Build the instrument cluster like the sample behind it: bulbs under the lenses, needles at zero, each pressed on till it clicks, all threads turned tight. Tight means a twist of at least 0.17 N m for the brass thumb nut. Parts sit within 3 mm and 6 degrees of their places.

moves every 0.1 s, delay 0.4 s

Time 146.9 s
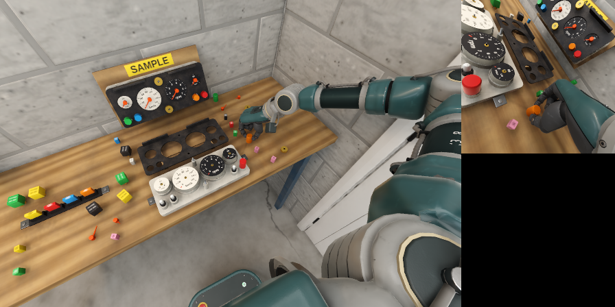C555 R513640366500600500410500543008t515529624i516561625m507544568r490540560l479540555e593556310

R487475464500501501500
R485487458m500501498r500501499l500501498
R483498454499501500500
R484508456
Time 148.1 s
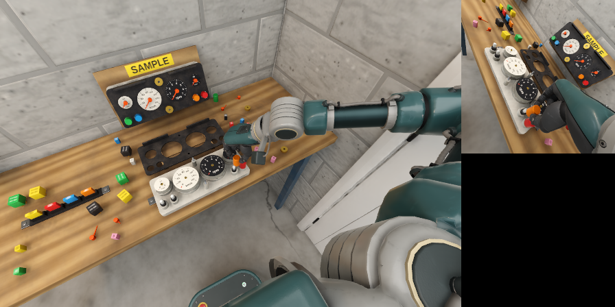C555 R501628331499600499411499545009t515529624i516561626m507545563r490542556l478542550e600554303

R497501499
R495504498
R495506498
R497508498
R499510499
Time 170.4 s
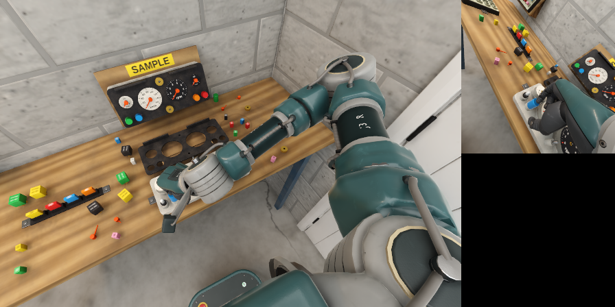C555 R461633303495600501413495549020t515522624i515571624m506544575r490540566l479539560e554564333

R517482510497507501500
R530488518495510502500
R538493525494513504500
R540495530494515505500e562494469
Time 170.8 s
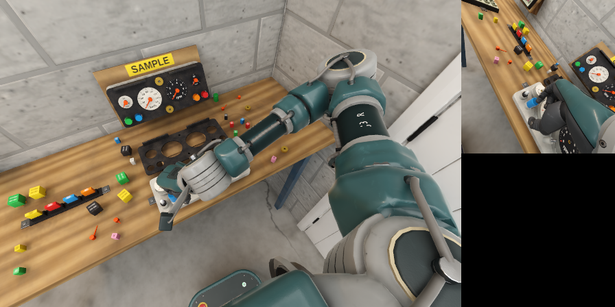C555 R462630303498600499414498551020t515522624i515572625m506544575r490540566l479539560e556560332

R539496533494516505500e555493466
R535497537494516506500
R532498539494517506500
R529499542495518507500
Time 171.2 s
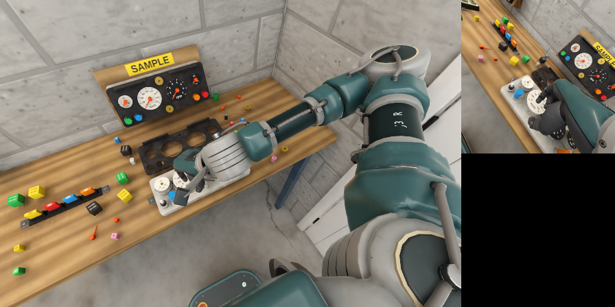C555 R475625313492599492424499565020t515522624i515572625m506544575r490540566l479539560e579557322

R526499544496518508500
R521500547496517508500
R517501548496517508500
R511500550497518508500
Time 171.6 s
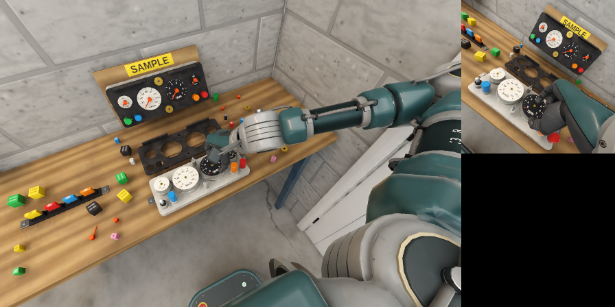C555 R490624330481597487443500582020t515522624i515572625m506544575r490540566l479539560e595556308

R507500550498518508500e493500508
R503501550499517508500e488499513
R499501550500516508500
R495502550500516508500
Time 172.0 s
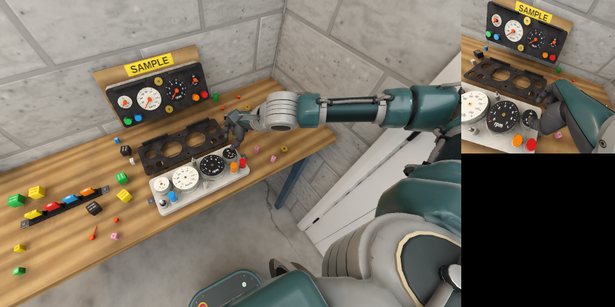C555 R498624351465593487466500594020t515522624i515572625m506544575r490540566l479539560e598556305

R492503549500515507500
R488506548501515507500
R485508548502514507500
R483510547502513506500e467513521
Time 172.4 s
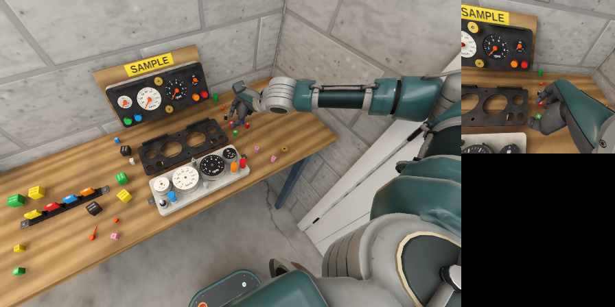C555 R498624374452587495490500600020t515522624i515572625m506544575r490540566l479539560e591557312

R482512545502513506500e463513521
R480514544502513506500
R479515542502512505500
R481515535502510505500
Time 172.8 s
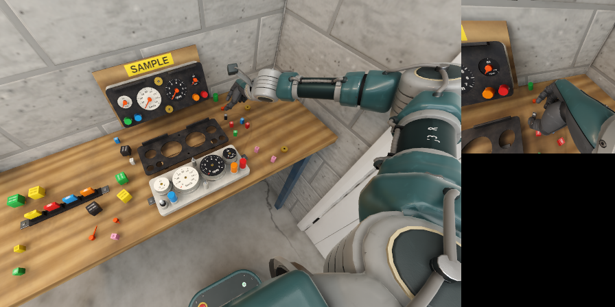C555 R491628399442581508514500599020t515522624i515572625m506544575r490540566l479539560e579562321

R485515526502507503500
R491512514502504502500
R495508505501502501500
hold
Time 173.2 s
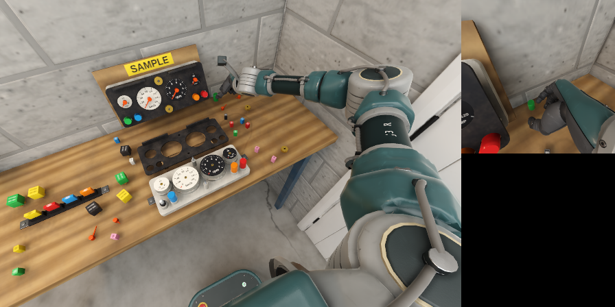C555 R484633416438576518529501596020t515522624i515572625m506544575r490540566l479539560e562570328

R499500498
hold
hold
R500502498501501500500
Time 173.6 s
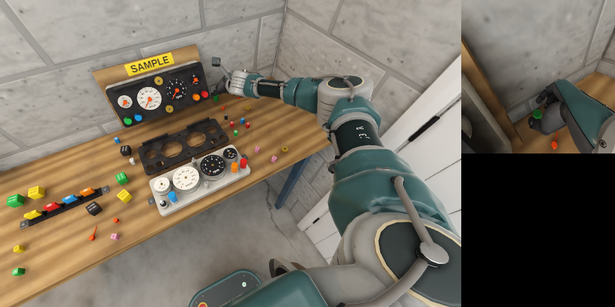C555 R481638422436574522534501594020t515522624i515572625m506544575r490540566l479539560e555574329

R501505498
R501509498
R500511498
R499510498
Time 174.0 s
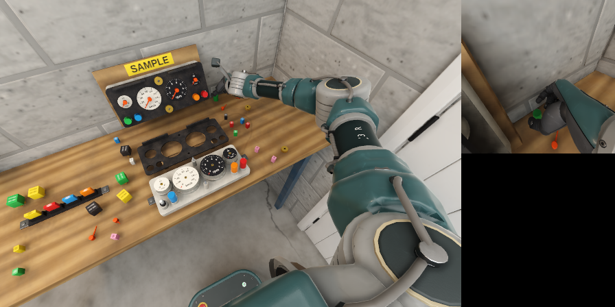C555 R481638422437574523535500594020t515522624i515572625m506544575r490540566l479539560e555574329

R499506498
R500503498
hold
hold
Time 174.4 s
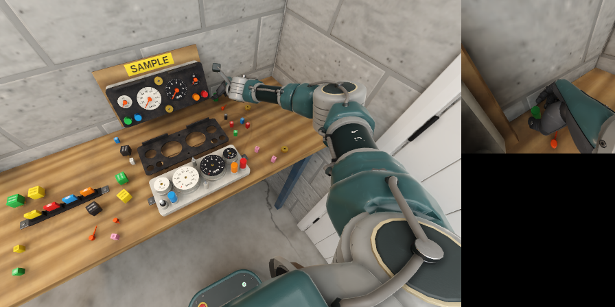C555 R481643422437574524535500594020t515522624i515572625m506544575r490540566l479539560e554577328

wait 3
R500498498
hold
hold
R499499498
hold
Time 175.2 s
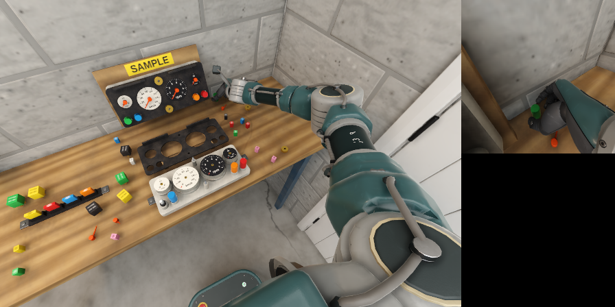C555 R481644422437574524535500594020t515522624i515572625m506544575r490540566l479539560e554578328

Rt500503500i500497500
Rt500505500i500495500
Rt500505500i500495500
Rt500505500i500495500
Rt500504500i500495500
Rt499504500i500495500
Rt499504500i500494500
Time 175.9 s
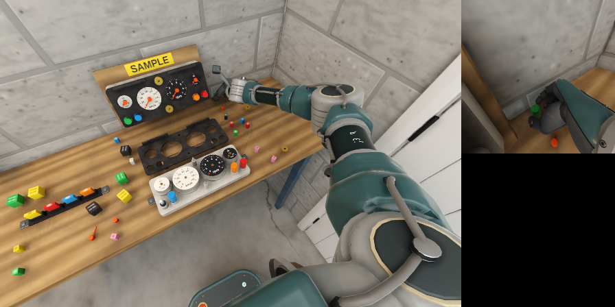C555 R481644422437574524535500594015t516526624i515568626m506544575r490540566l479539560e554578328

Rt500503499i500496499m500500499
Rt501508497i501492497m500500497r500500498l500501498
Rt502512496i502489496r500500497l501500497
R500499498m500500497r500500497l501501497
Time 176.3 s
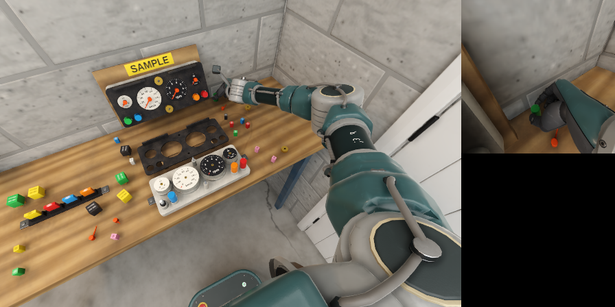C555 R481644422437574524535500594009t515530625i515564626m506544575r490540566l479539560e554578328

R500495497i502489497m500500497r500500497l501501497
R502489494500499499500m500500497r500500497e506491500
R506482484500497500500t501511497m500500497r500500497l500500498e520485498
R512476474500494500500
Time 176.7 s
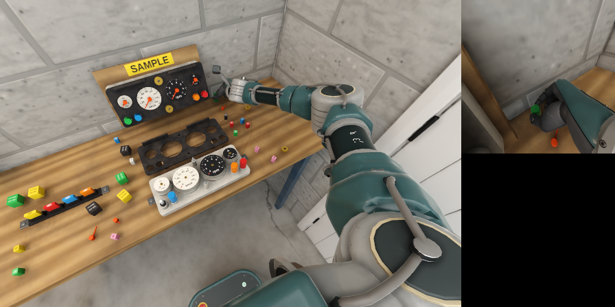C555 R481644422437574524535500594008t515531624i516562625m506544572r490540564l479539557e554578328

R517473464500491500500m500500497r500501497l500500498
R518472457500489500500
R517475453500488500500m500500497r500501498l500501498
R516477451499487500500e539478479
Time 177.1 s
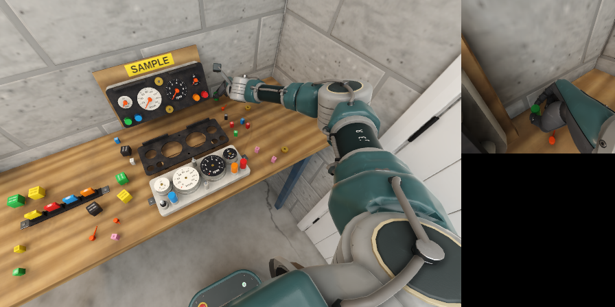C555 R483638417436574522532500595008t516531624i516562626m506544568r490540560l479540554e564572327

R514480449499486500500m500500497r500501499e536479477
R512484447499486501500e535483474
R508489445499485501500e530487475
R504493444500484500500m500501500r499501499l500501499e526488476
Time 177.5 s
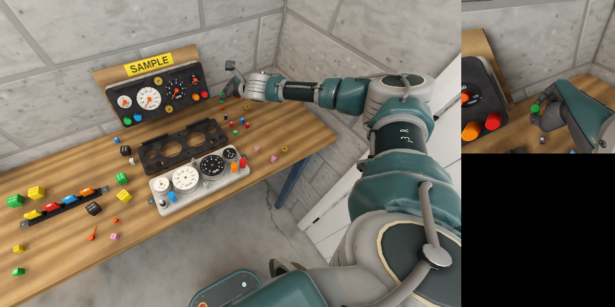C555 R491627400434574512517499599008t516531624i516562626m506544565r490541557l478541552e583564318

R499497444500483500500e521491479
R495499444499482500500
R490500445499482500500
R485500446500482500500
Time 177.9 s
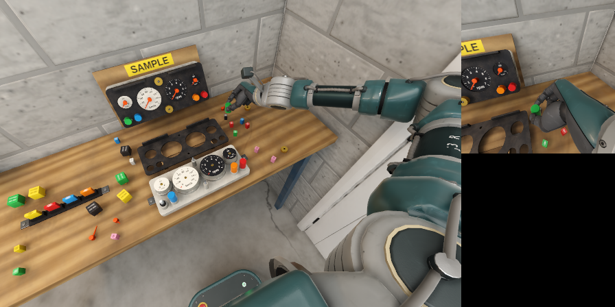C555 R496621377433574498496499600008t516531624i516562626m506544563r490542557l478541552e596558307

R479501447500483500500
R474500449500483501500
R469501451500483500500
R466502454500483500500
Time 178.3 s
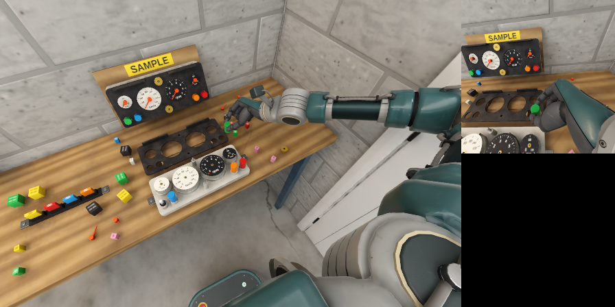C555 R493620350436574479468499595008t516531624i516562626m506545563r490543556l478542551e601556301

R462503457499484500500
R460503460499485500500e472503528
R458504463500486500500e466505530
R456504465501486500500
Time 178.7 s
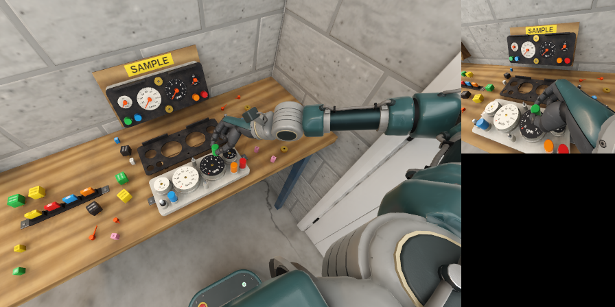C555 R483620332442574466448499585008t516531624i516562626m506545563r490543556l478542551e597557306

R455504468500487500500
R457504472500488500500
R466507478500491500500
R477511485500494500500
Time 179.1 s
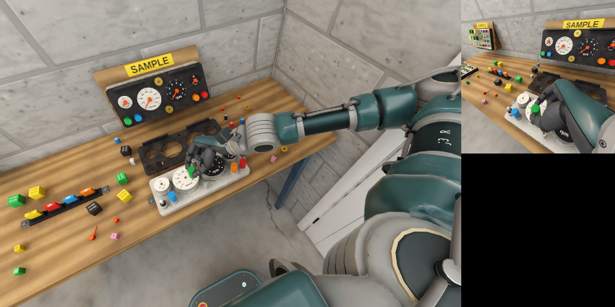C555 R466622314451574453430499572008t516531624i516562626m506545563r490543556l478542551e583560319

R489511492
R497509497
hold
hold
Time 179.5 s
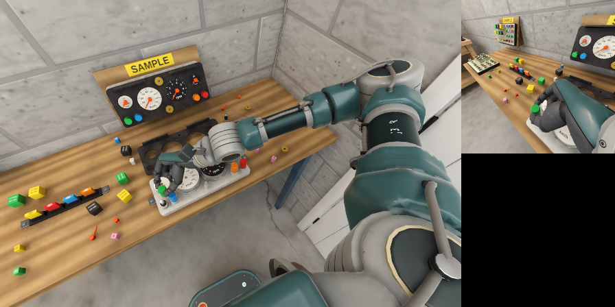C555 R451625303460574446419500559008t516531624i516562626m506545563r490543556l478542551e567565327

hold
Rt502511497r500501500
R500500498
hold
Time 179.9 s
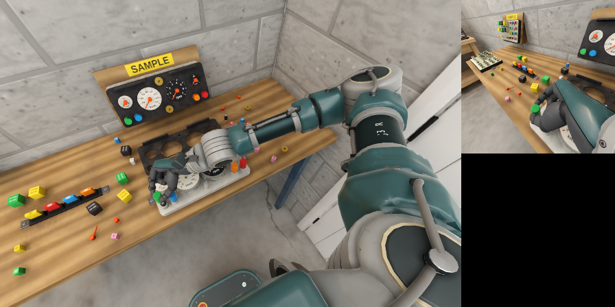C555 R449628302460574445419499558008t516531624i516562626m506545563r490543556l478542551e566567327

R500501498
R500503498
R500506498
R500510498
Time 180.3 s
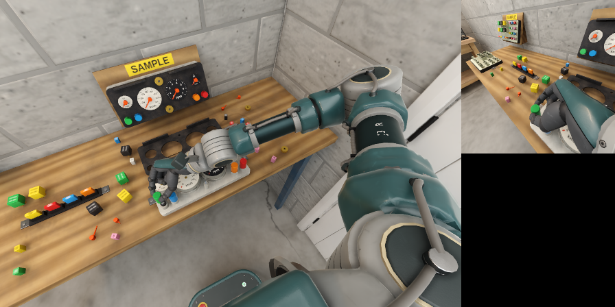C555 R449628302460574445419499558008t516531624i516562626m506545563r490543556l478542551e566567327

R500511498
R499509499
R499505499
hold
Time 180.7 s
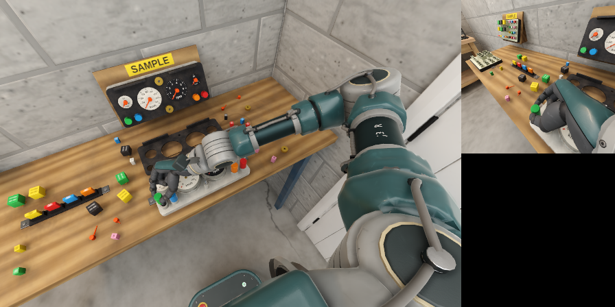C555 R449631302460574445419499558008t516531624i516562626m506545563r490543556l478542551e566569327

hold
R500500499
hold
R499502499
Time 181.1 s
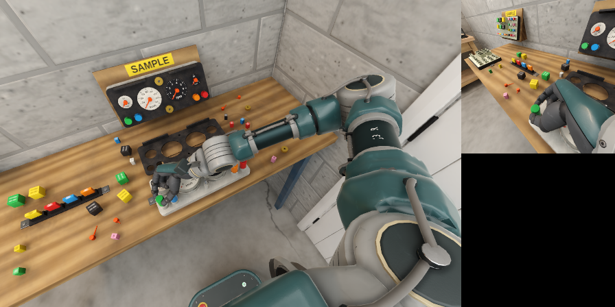C555 R449633302460574445419499558008t516531624i516562626m506545563r490543556l478542551e566571327

R499503499
R499503499
R500503499
R500504498
R500503498
hold
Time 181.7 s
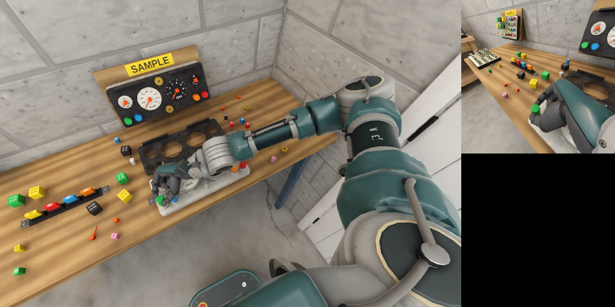C555 R449634302460574445419499558008t516531624i516562626m506545563r490543556l478542551e566572327

hold
Rt501505499i500494498
Rt500501500i500499500
Rt500499500i500501500
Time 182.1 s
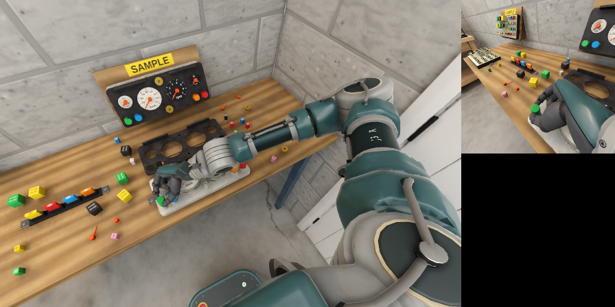C555 R449635302460574445419499558008t516531624i516562626m506545563r490543556l478542551e566573326

Rt500499500i500502500
Rt500498500i500502500
R499500499t500497500i500502500
Rt500494500i500506500m500499504r500498503l500499503
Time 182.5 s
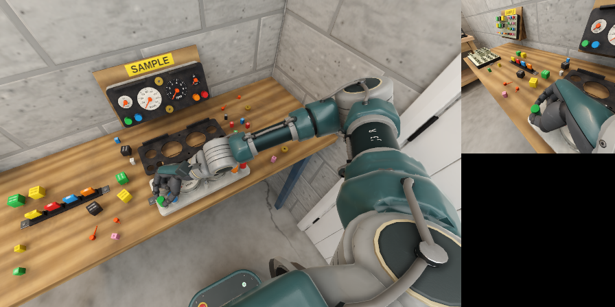C555 R449635302460574445419499558010t516529624i516564626m506545563r490543556l478542551e566573326

Rm500498507r500499503
Rt499497500m500498508r500498506l501498505
Ri499501500m500500506r500499504l501499503
Rm500500504r500500504l500500503
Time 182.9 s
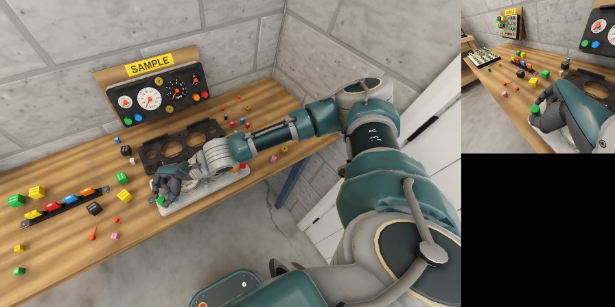C555 R449635303460574445419499558015t516526624i516567626m506545564r490543557l478542551e565573326

Rr500500502l500500502
Rr500500502
Rr500500502l501500501
Rr500500502l501500501
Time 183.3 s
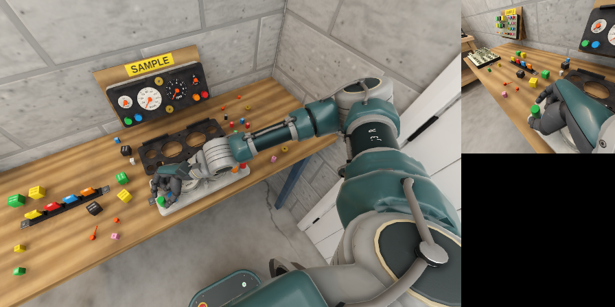C555 R449635302460574445419499558019t515523624i515571626m506543573r490541563l478540557e565573326

Rm500501501r500499501
Rr500499501l500499501
R500501498
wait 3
R499495499501500500500
R499491498503499499500e499490503
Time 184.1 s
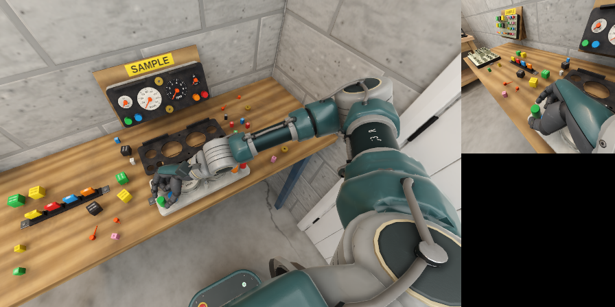C555 R449636302460574445419499558020t515523624i515571626m507544574r490540566l478539559e566573326

R500489496508499494500
R501489493515500489500
R502490491520500485500
R503492490523500483500
R503495490524500483500
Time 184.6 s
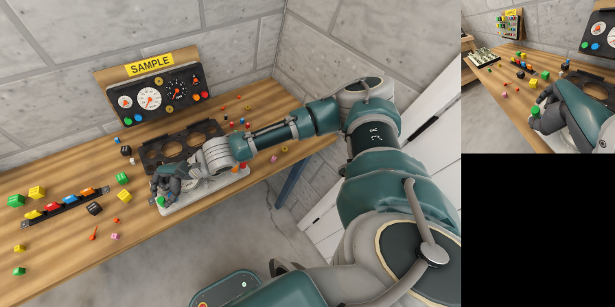C555 R449633302462576448418499558020t515523624i515571626m507544574r490540566l478539559e565570327

R503498490523500484500e457490511
R504500491519500486500
R503500493514500489500
R502500495508500494500
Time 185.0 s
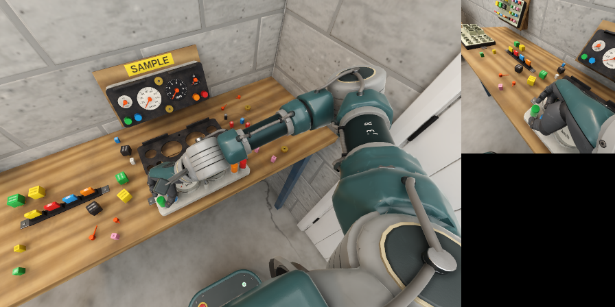C555 R451630300481595474418499558020t515523624i515571626m507544574r490540566l478539559e554568331

hold
hold
hold
R499501498500500499500
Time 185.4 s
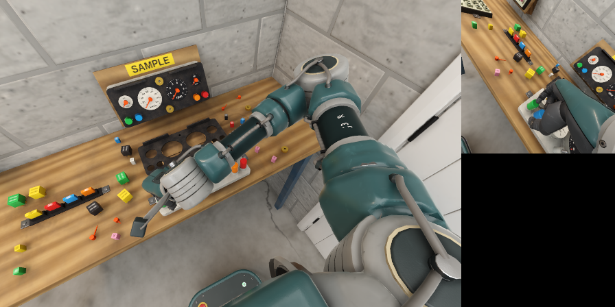C555 R454630298498600499418499558020t515523624i515571626m507544574r490540566l478539559e541565334

R499502498
R499503499
R500504499
R501505499
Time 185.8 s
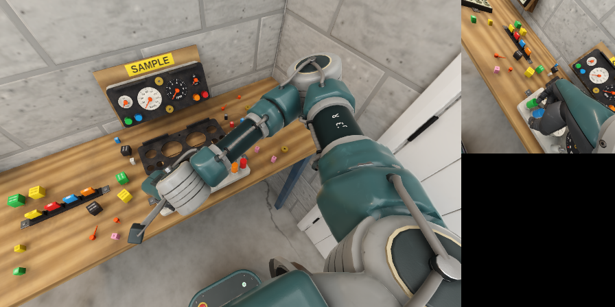C555 R454631298499600500418499558020t515523624i515571626m507544574r490540566l478539559e540565334

R503508499
R504511499
R505515499499501498500
R505517499
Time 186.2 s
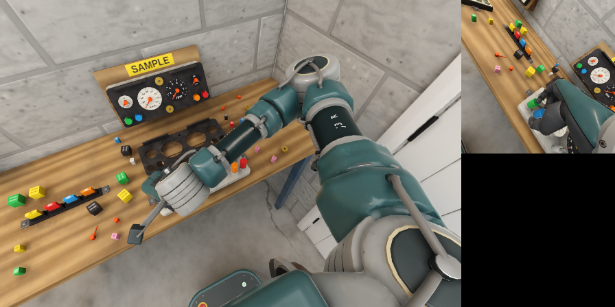C555 R454631298499600500418499558020t515523624i515571626m507544574r490540566l478539559e540566334

R506518499i500499500
R506518499
hold
hold
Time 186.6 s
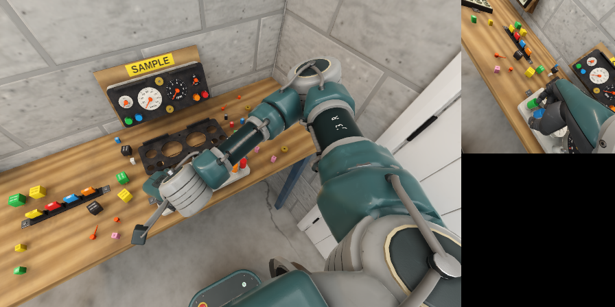C555 R453632299497600501418497558020t515523624i515571625m507544574r490540566l478539559e541568334

R504513499t500504500i500497501
R502509499i500498501e495498501
R495501497498499495500e488493502
R486494494498498496500i500497500e480491502
